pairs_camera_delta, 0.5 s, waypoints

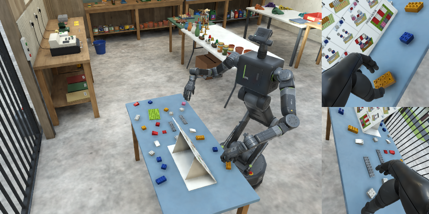R 264 -93 2106, 3 83 56, -46 51 -73, 96, tips 15 -12 123, 21 106 124, 4 106 125, -13 107 122, -28 104 102. L 457 361 1606, 2 83 56, 98 9 -16, 47, tips 15 -16 124, 24 -78 125, 7 -78 125, -10 -40 66, -22 -39 60. Base. Camera 1260, -3 -83 -56

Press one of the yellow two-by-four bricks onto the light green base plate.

R: position x=-1 y=+0 z=+0 rotation rx=+0.0 ry=+0.0 rz=-0.1 | L: position x=+1 y=+7 z=+4 rotation rx=+0.2 ry=+0.2 rz=+0.1 grip=-2 thumb thumb_x=+0 thumb_y=-2 thumb_z=+0 index index_x=+0 index_y=+2 index_z=+0 middle middle_x=+0 middle_y=+2 middle_z=+0 little little_x=+1 little_y=+0 little_z=+0 | base forward=+0 left=+0 turn_left=+0.0
